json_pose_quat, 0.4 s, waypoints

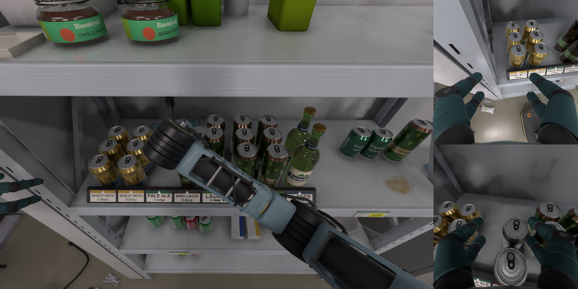R 538 112 205, 81 13 -57, 17 -99 1, 71, tips 18 -44 131, 19 44 131, -19 43 131, -19 -44 131. L 351 430 206, 70 -10 -71, -14 -99 0, 76, tips 18 46 131, 19 -46 131, -19 -46 131, -19 46 131. Base. Head 0 45. Camera 133 4 556, 71 0 -71, 0 -100 0
{"right": {"position": [0.538, 0.112, 0.205], "rotation": [0.036, -0.882, -0.076, -0.463], "gripper": 0.071, "thumb": [0.018, -0.044, 0.131], "index": [0.019, 0.044, 0.131], "middle": [-0.019, 0.043, 0.131], "ring": [-0.019, -0.044, 0.131]}, "left": {"position": [0.351, 0.430, 0.206], "rotation": [0.028, 0.922, -0.065, 0.381], "gripper": 0.076, "thumb": [0.018, 0.046, 0.131], "index": [0.019, -0.046, 0.131], "middle": [-0.019, -0.046, 0.131], "ring": [-0.019, 0.046, 0.131]}, "base": [0.000, 0.000, 0.000], "head": [-0.001, 0.786]}

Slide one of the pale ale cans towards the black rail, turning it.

{"right": {"position": [0.481, -0.038, 0.206], "rotation": [0.113, -0.874, -0.234, -0.412], "gripper": 0.075, "thumb": [0.018, -0.046, 0.131], "index": [0.019, 0.045, 0.131], "middle": [-0.019, 0.045, 0.131], "ring": [-0.019, -0.046, 0.131]}, "left": {"position": [0.351, 0.429, 0.207], "rotation": [0.027, 0.922, -0.066, 0.381]}, "head": [0.001, 0.786]}
